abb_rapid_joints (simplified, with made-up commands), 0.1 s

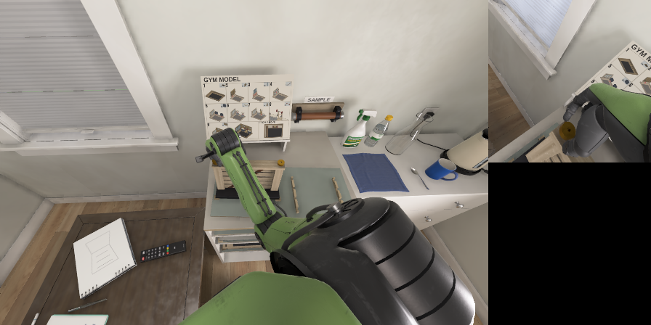R joints 18 5 111 -91 8, 551 -191 232, 1 0 -100, 99 -14 1, 18, tips 6 24 125, 24 69 126, 7 45 75, -10 41 68. Torso joints 893. Base. Head -33 52. Camera 113 -41 791, 52 -34 -79, -55 -84 0
MoveAbsJ [17.9,4.8,110.6,-91.0,7.9], v10, fine, tool0;
g_MoveTo 18.3;
Set_thumb [6.3,23.7,124.7];
Set_index [24.2,69.4,125.6];
Set_middle [6.7,44.7,75.0];
Set_ring [-9.9,41.3,67.7];
Set_torso [892.7];
Set_base [0.0,0.0,0.0];
Set_head [-33.1,51.9];

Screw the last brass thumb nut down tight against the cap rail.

g_MoveTo 6.4;
Set_thumb [-2.7,32.7,123.7];
Set_index [32.2,61.3,124.6];
Set_middle [6.7,45.0,74.3];
Set_ring [-9.9,41.3,67.8];
